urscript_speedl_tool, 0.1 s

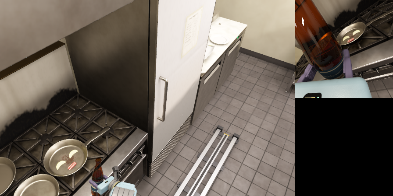R -243 1210 636, -79 12 60, 60 32 73, 58. Base. Camera 1435, 1 70 72, 100 -1 0

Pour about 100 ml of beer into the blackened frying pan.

speedl(in_tool([-0.048, -0.094, 0.218, 0.00, -0.11, 0.58]), a=5)
rq_move(83)
set_base([0.000, 0.000, 0.00])
